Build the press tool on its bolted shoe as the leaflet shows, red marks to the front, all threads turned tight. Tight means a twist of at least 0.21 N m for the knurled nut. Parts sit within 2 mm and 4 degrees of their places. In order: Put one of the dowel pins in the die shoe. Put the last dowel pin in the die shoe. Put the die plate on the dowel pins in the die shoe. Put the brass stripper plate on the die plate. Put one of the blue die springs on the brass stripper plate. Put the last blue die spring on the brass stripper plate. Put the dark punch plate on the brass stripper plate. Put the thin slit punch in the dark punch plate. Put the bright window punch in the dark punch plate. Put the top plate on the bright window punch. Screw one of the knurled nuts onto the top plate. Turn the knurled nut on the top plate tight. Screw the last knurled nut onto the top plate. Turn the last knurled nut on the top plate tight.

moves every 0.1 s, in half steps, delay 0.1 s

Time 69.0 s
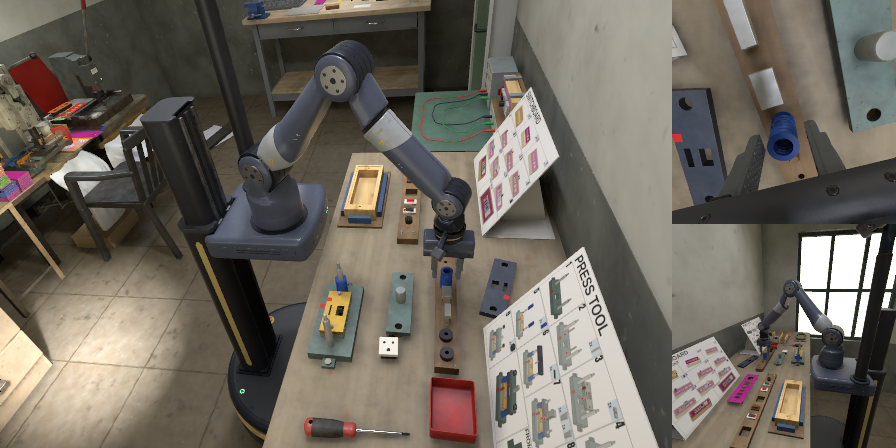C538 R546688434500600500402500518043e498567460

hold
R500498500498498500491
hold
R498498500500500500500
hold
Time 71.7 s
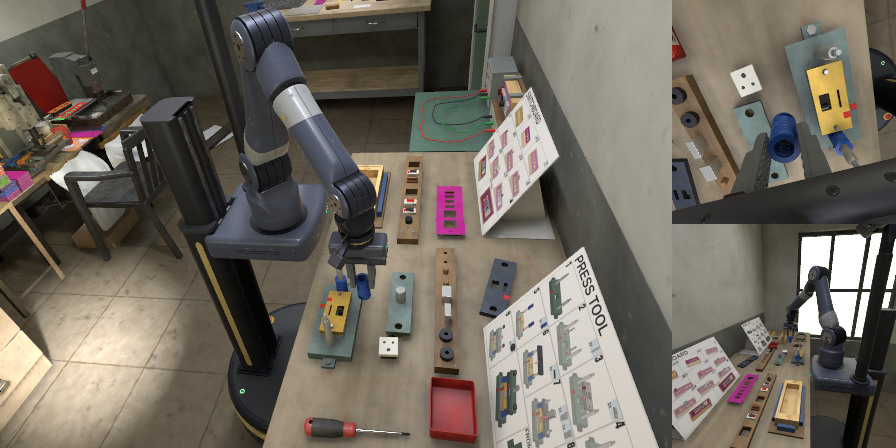C538 R491661406500600500402500518028e458547460

R412484455
R433498464
R456510476498500500500
R479510488
R494502497
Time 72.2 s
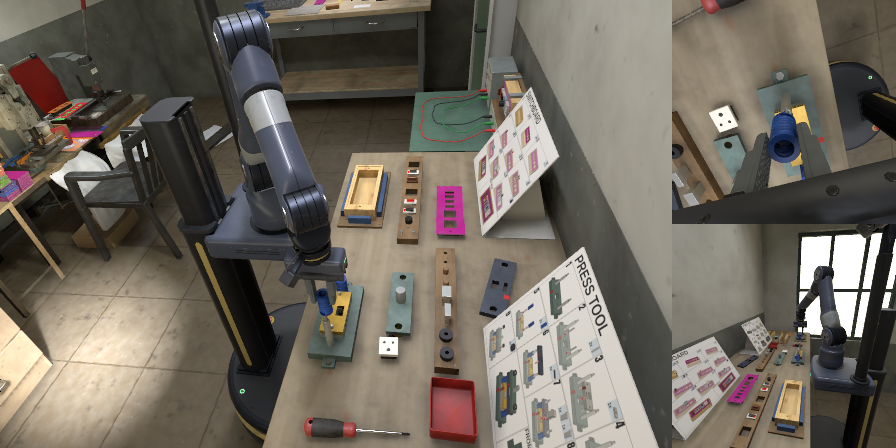C538 R475660398500600499402500518028e453547457

hold
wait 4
R502500502
hold
hold
hold
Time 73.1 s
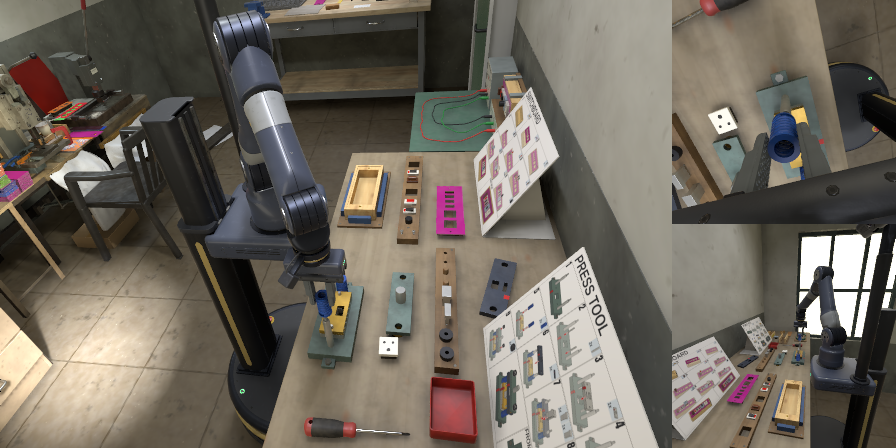C538 R475661398500600499402500518028e453547457

R498516500
R496534500
R496536500
R498528500
R498530500
R498538500
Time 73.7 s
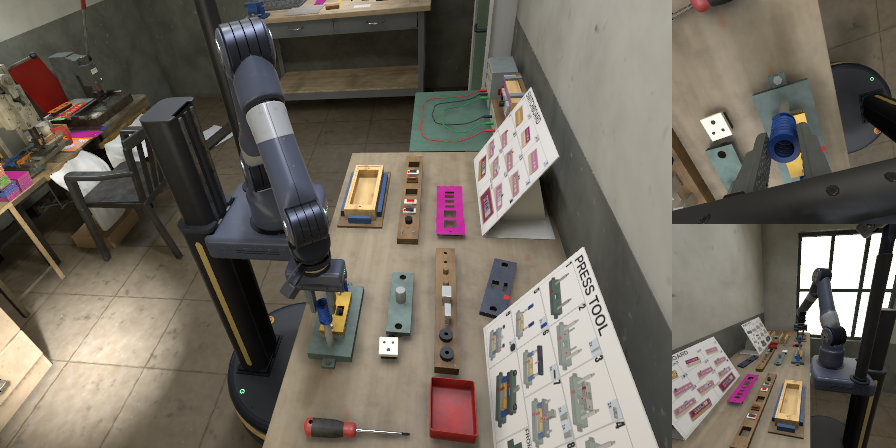C538 R474668397500600499402500518028e455550452

R500550502
R500558502
R500558500
R498552500
R498538502
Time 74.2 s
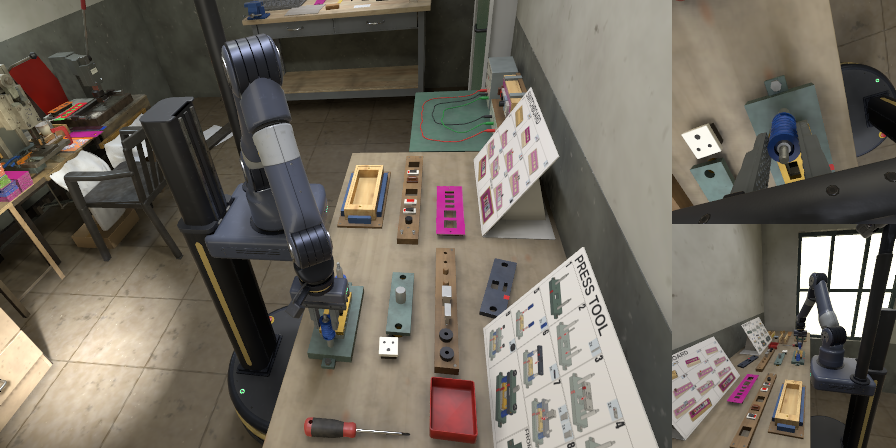C538 R474683397500600499402500518028e458556442

R500526502
R500518502
R500512500
hold
hold
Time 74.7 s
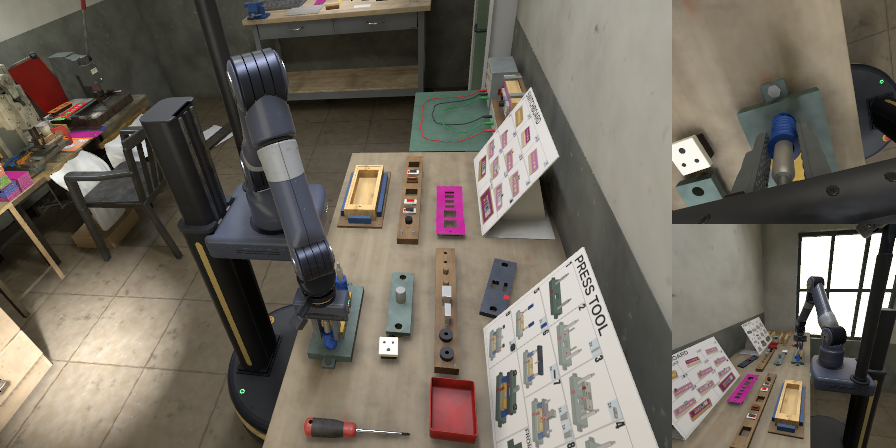C538 R474689397500600499402500518028e460558438

R500498500
hold
hold
hold
R500500502500500500511
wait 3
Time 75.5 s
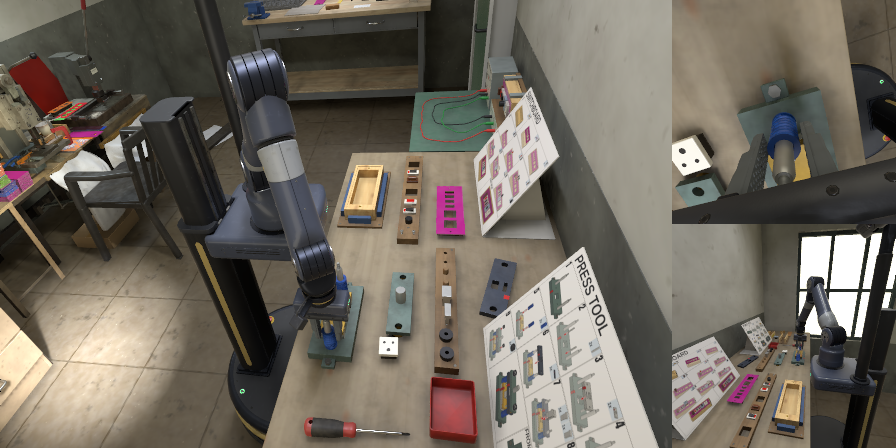C538 R474689397500600499402500518039e460559439

hold
hold
R498476500
R498448500
R500420500
R500404502
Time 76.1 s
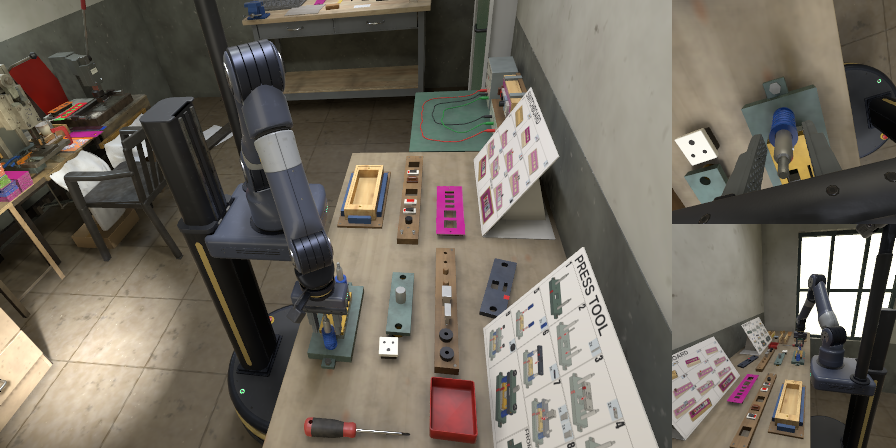C538 R474679397500600499402500518039e457553446

R503408508
R509422515
R525458538502502500500
R539490561502504500530
R555508576500506500500
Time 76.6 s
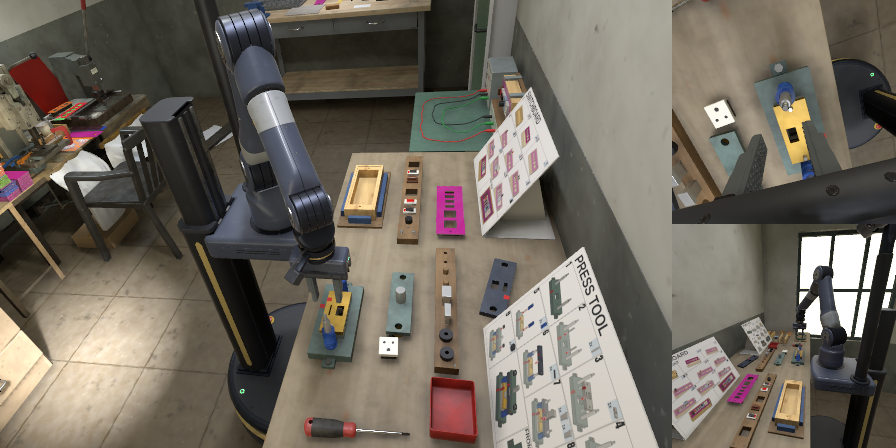C538 R479663405500600499402500519041e454546460

R567514581500506500500
R577516578500508500500
R582516571502508500500
R589516561502508500500
R595518554500508500500
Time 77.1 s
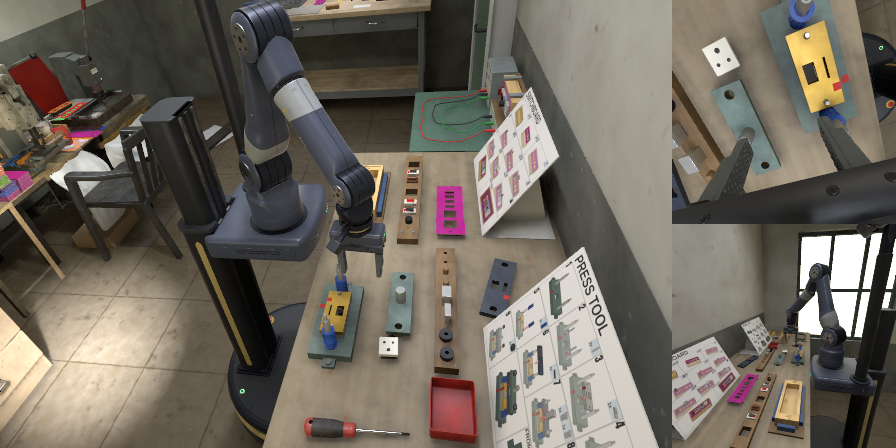C538 R501667425499600499404500526069e463546466

R598518546500508498500
R602518540502508498500
R607518531502508498500
R606518521500508498500
R608516515500508498500
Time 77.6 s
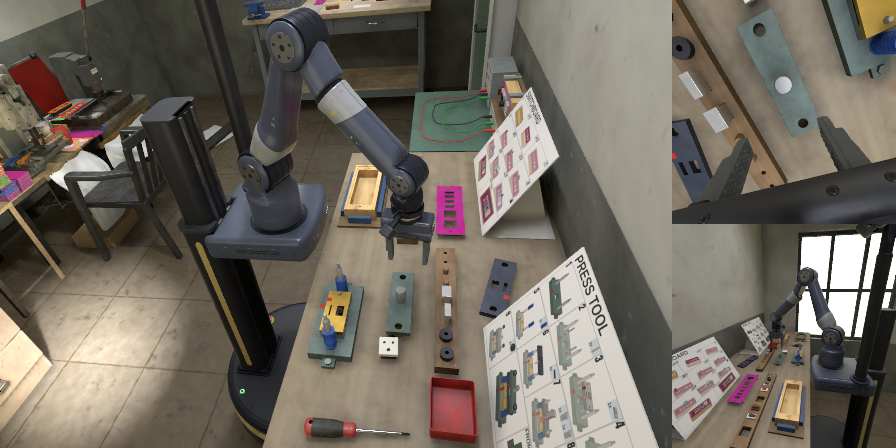C538 R529672435500600499406500534069e480553466

R611518511502508500500
R609518505502508500500
R608518501500508498500
R608520495500508498500
R604526491500508498500
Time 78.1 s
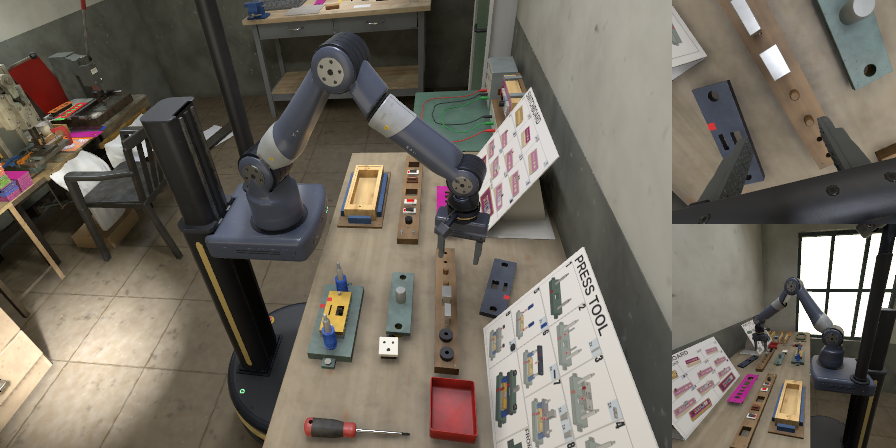C538 R559677436499600499409500541069e499567464

R597544490500506498500
R581560489
R559562491
R536548493
R516526495
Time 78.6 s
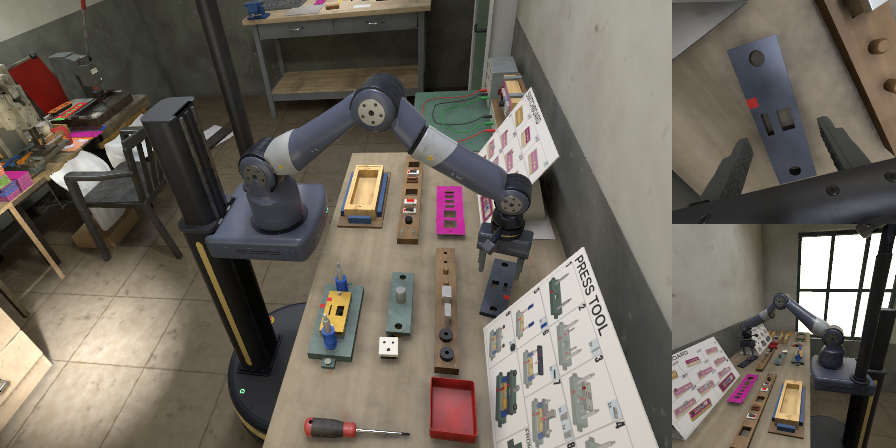C538 R580691433499600499410500543069e514587461

hold
hold
R498498500
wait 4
R496498500
hold
